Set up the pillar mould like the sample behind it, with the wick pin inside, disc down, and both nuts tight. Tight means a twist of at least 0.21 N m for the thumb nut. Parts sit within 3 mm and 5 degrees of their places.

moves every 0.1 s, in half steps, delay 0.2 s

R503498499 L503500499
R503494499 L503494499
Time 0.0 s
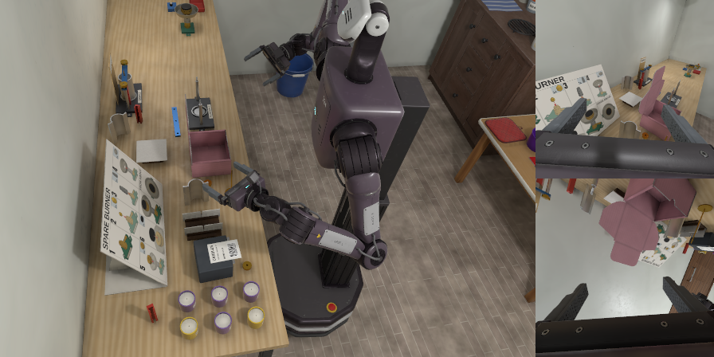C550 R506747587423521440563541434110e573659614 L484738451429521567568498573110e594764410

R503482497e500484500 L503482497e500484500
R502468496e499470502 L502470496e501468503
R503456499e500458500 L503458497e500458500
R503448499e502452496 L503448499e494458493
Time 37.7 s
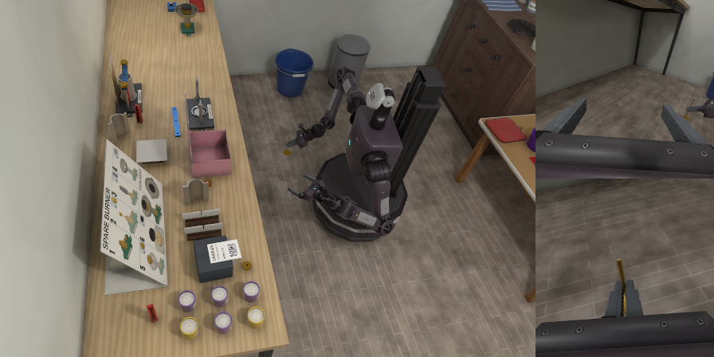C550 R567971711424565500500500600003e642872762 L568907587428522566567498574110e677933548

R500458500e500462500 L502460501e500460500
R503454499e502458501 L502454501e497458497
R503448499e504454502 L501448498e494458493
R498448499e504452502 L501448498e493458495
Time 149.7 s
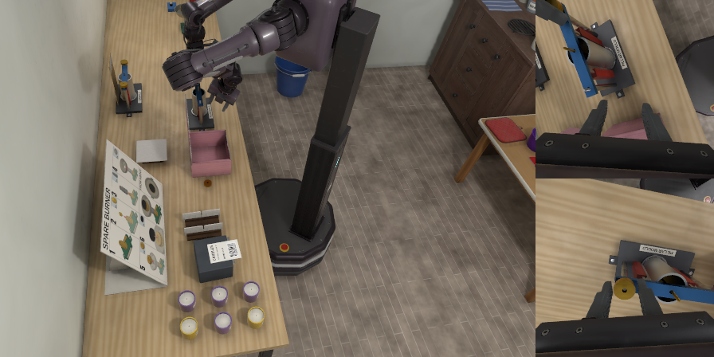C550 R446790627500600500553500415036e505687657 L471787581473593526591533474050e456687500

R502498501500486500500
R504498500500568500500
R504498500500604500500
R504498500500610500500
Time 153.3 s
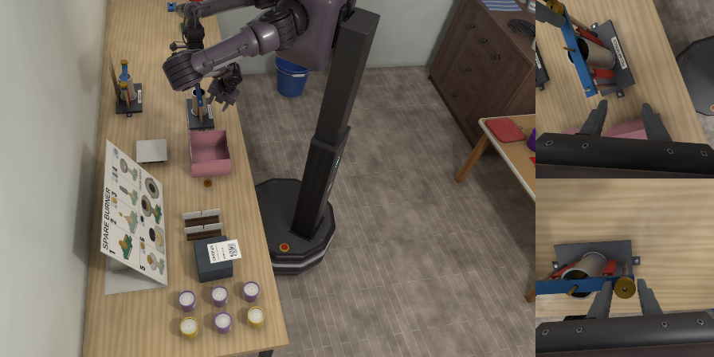C550 R446790627500600500477500597036e513706656 L471787581473593526591533474050e456687500

R504498502500392500500
R504496502499390502500
R504498502499390502500
R504498500500390500500
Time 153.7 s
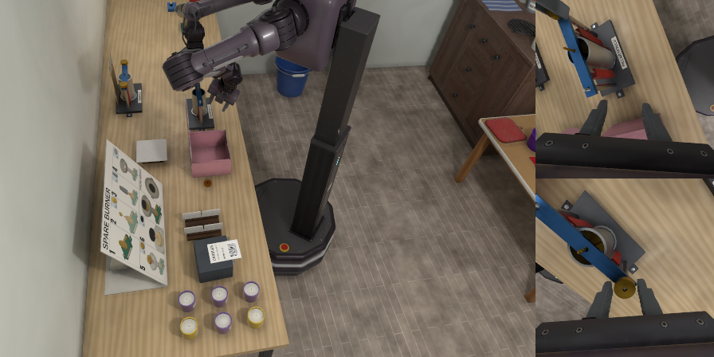C550 R446790627500600500408500539036e511702656 L471787581473593526591533474050e456687500

R504498500500392500500
R504498500500392500500
R504498502499390502500
R504498502499390502500
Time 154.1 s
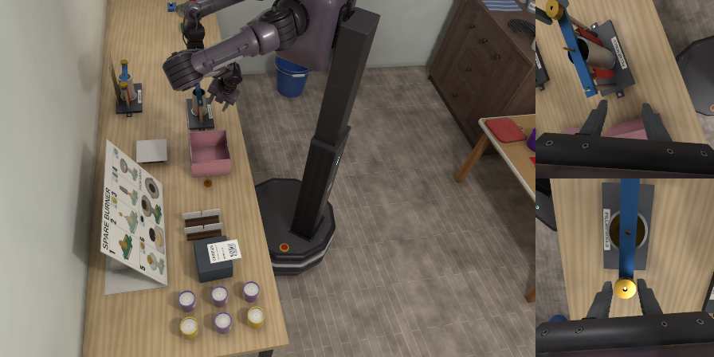C550 R446790627500600500405500468036e509698657 L471787581473593526591533474050e456687500

R504498502500392500500
R503496499500392500500
R504498502499392502500
R504498502499390502500
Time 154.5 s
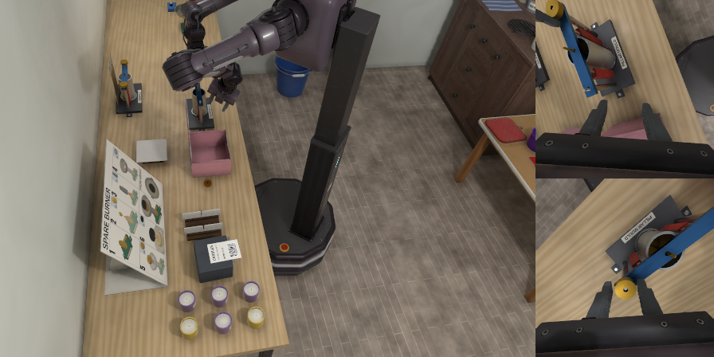C550 R446790627500600500470500405036e507693658 L471787581473593526591533474050e456687500

R504498502500390500500e487468488
R504498500500392500483
R504498502500392500500
R504498502500398500500
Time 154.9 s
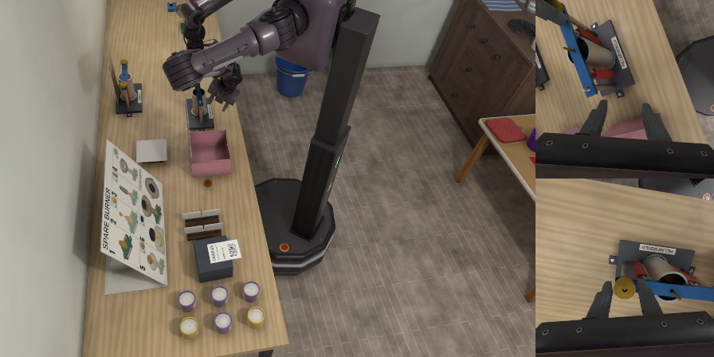C550 R446790627500600500551500414036e505687657 L471787581473593526591533474050e456687500

R504498502499438502500
R504498500499480502500
hold
R504498500500500500500
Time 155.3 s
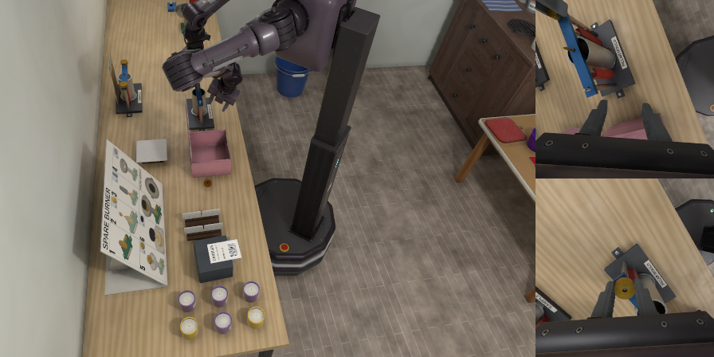C550 R446790627500600500594500465027e503682656 L471787581473593526591533474050e456687500

hold
hold
R504498500500546500500
R504498500500590500500
R504498500500604500500
